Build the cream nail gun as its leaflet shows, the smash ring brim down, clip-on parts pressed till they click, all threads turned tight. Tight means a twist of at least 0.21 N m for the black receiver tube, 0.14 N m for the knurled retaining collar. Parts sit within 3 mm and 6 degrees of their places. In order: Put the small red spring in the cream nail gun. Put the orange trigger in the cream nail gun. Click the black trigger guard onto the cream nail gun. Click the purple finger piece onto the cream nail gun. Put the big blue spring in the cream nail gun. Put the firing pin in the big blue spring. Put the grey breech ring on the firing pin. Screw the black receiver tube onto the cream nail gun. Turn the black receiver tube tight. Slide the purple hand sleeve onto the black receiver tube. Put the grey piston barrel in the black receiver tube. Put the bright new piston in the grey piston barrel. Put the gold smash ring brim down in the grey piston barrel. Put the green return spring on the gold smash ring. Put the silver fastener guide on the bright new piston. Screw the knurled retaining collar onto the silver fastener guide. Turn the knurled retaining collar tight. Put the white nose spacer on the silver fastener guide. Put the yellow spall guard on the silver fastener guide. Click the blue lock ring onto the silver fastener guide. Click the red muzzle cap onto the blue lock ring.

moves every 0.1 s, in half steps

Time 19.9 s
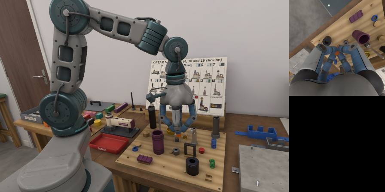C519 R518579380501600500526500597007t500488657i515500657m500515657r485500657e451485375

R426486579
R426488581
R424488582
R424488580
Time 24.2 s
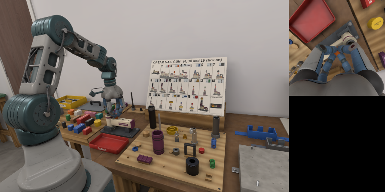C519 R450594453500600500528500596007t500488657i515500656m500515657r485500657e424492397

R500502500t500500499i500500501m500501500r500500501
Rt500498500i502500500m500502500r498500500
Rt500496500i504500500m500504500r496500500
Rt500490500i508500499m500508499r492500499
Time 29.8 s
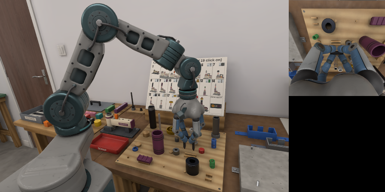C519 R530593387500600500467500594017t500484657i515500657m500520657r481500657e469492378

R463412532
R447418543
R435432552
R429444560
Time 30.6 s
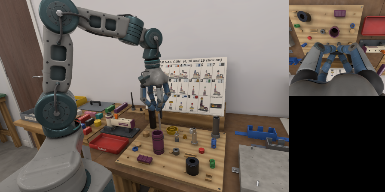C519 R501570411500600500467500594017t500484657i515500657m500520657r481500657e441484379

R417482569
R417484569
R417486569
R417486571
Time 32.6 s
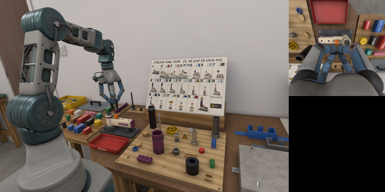C519 R450574453500600500467500594017t500484657i515500657m500520657r481500657e422487390

Ri480499488m498479489r523499487
Ri480499488m498479489r522499487
Ri480499488m498479489r522499487
Ri480499488m498479489r522499488
Ri480499488m498479489r522499488
R501502502i480499488m498479489r522499488
R501516502i480499488m498479489r522499488
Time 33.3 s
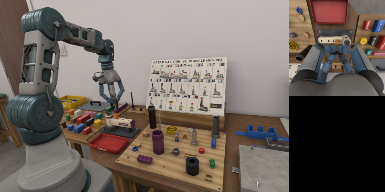C519 R450574453500600500467500594017t500484657i515500657m500520657r481500657e423487390

R502532499i480499488m498479489r522499488
R502542499500498500500i480499488m498479489r522499488
R500542500i480499488m498479489r522499488
R500534500i480499488m498479489r522499488
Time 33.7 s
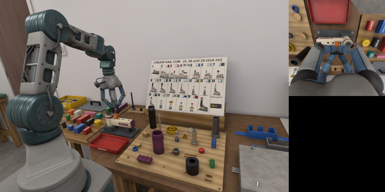C519 R450582454500600500466500594017t500484657i515500657m500520657r481500657e424489393

R499526498i480499488m498479489r522499488
R500520500i480499488m498479489r522499488
R500516500i480499488m498479489r522499488
R500516500i480499488m498479489r522499488
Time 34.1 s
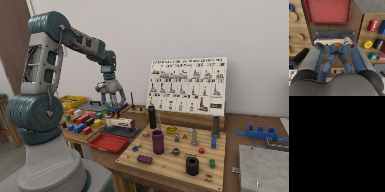C519 R450587454500600500466500594017t500484657i515500657m500520657r481500657e424490394

R499514498i480499488m498479489r522499488
Ri480499488m498479489r522499488
R500502500i480499488m498479489r522499488
Ri480499488m498479489r522499488
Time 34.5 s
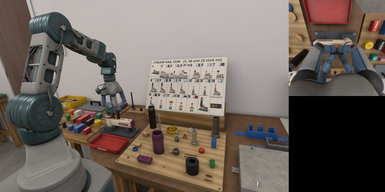C519 R450589454500600500466500594017t500484657i515500657m500520657r481500657e424490395

Ri480499488m498479489r522499488
Ri480499488m498479489r522499488
R500502500i480499488m498479489r522499488
R500508500i480499488m497479489r522499488e494508502
R500514500i480499488m497479489r522499488
R500520500t499513494i480499488m497479489r522499488
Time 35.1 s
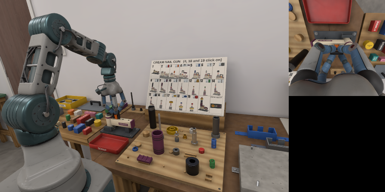C519 R450589454500600500466500594017t500484657i515500657m500520657r481500657e424491395

R502522499i480499488m497479489r522499487
Rt500514493i479500488r521500489
hold
hold
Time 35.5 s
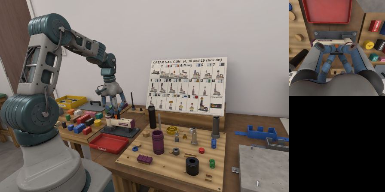C519 R450589454500600501466499594016t500484657i515500657m500520657r481500656e424491395

R500510500
R500502500
R500496500
R500490500
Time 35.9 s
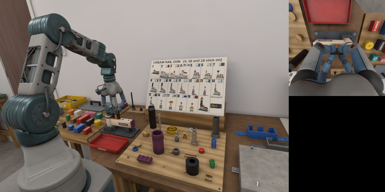C519 R450589453500600500466500594017t500484657i515500657m500520657r481500657e424491395

R502490501
R502490501
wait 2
R502492499t500507496i489500494m500489495r511500495
Rt500501500i499500500m500501500r499500500
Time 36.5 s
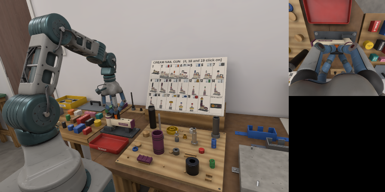C519 R450589453500600500466500594018t500483657i516500657m500521657r480500657e424491395

Rt500498500i502500500m500502500r498500500
Rt500496500i504500500m500504500r496500500
Rt500489499i512500499m500510499r490500499
R500500500t500486499i515500499m500512500r488500500
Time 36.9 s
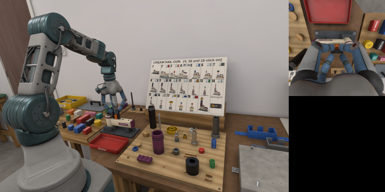C519 R450587454500600500466500594033t500475657i524500657m500528657r473500657e424490394

Rt500489500i511500499m500506500r493500500
Rt500496500i505500500m500501500r498500500
Ri500500501r501500500
R499502498m500499500
Ri499500500
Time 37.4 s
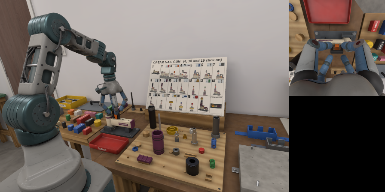C519 R450588453500600500466500594044t500468657i531500658m500531657r469500657e424490394

hold
hold
R503480495t500489500i512500500m500511500r488500500
R507458488
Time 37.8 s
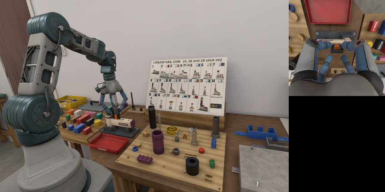C519 R450585453500600500466500594054t500463657i536500658m500536657r464500657e423490394

R518448466
R529454445i504500500m500504500r496500500
R540464425
R547474411
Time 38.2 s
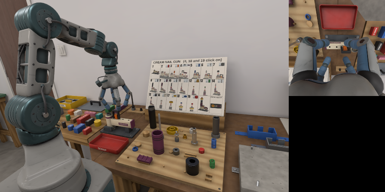C519 R457576440500600501466499594065t500457657i542500658m500542657r458500657e422485384

R551486404
R552496399
R552506399
R553510401
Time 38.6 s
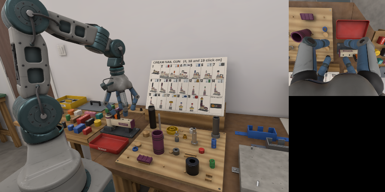C519 R468576419500600501466499594065t500457657i542500658m500542657r458500657e420482374

R553514401498502499500
R553518401
R553524403
R552530406
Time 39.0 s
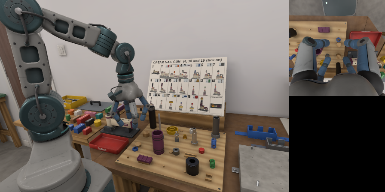C519 R479580399500600501467499594065t500457657i542500658m500542657r458500657e421482371

R547538413
R540546423
R527554445
R516558467500502500500
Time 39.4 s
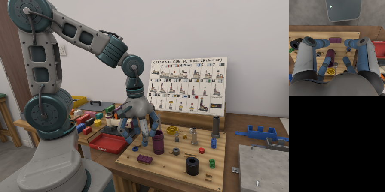C519 R486590385500600501467499594065t500457657i542500658m500542657r458500657e429482372

R509550485
R503536495
R500518500
hold
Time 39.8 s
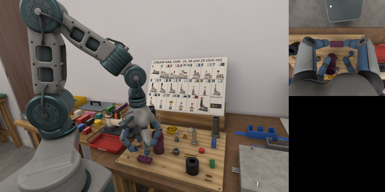C519 R487597383500600501467499595065t500457657i542500658m500542657r458500657e435483373

hold
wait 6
R501498502
hold
hold
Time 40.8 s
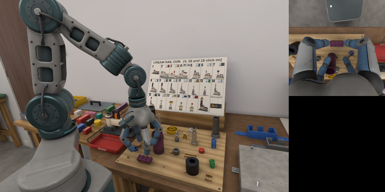C519 R487597384500600501467499595065t500457657i542500658m500542657r458500657e435483373

hold
R500516500
R500532500e519510501
R500544500
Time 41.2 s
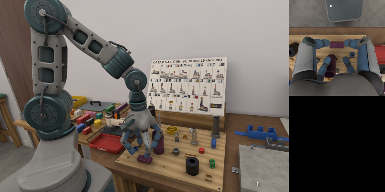C519 R487601384500600501467499595065t500457657i542500658m500542657r458500657e437484373

R498546499
R500542500
R500534500t500504500i495500500m500496500r505500500
R500526500
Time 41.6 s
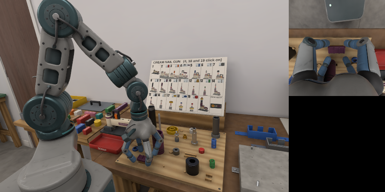C519 R487609384499600501467499595062t500459657i540500658m500540657r460500657e444486375

R500520500i495500500m500496500r505500500
R500512500t500504500i495500500m500496500r505500500
Ri495500500m500496500r505500500
Rt500504500i495500500m500496500r505500500
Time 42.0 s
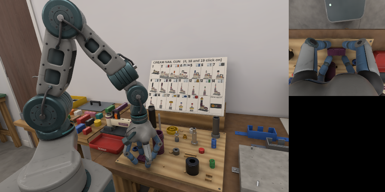C519 R487612384500600501467499595053t500464657i534500658m500536657r466500657e446487375

Rt500504500i495500500m500496500r505500500
Ri495500500m500496500r505500500
Rt500504500i495500500m500496500r505500500
Rt500504500i495500500m500496500r505500500
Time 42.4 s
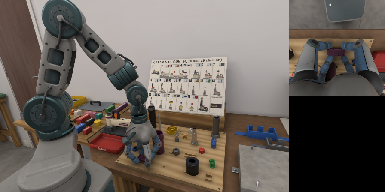C519 R487612384500600501467499595044t500468657i529500658m500531657r471500658e446487375

Ri499500500m500496500r501500500
Rt500502499i494500497m500495498r505500497
R502486499t500507497i485500494m500487495r514500494
R502462499t500513494i477500489m500479490r522500489
R499434502i477500489m500479490r522500490
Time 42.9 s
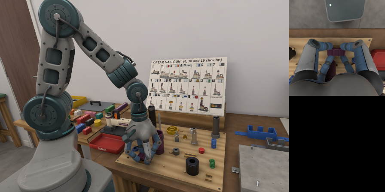C519 R487608384500600501467499595039t500471656i527500657m500529657r474500656e443486375

R496410507r520500491
R491398521
R485400539m500480491
R477414562
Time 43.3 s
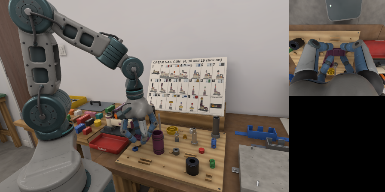C519 R485588388500600501468500595037t500472655i527500657m500528656r474500656e427482372

R470432582
R465452594
R463468603
R461478605
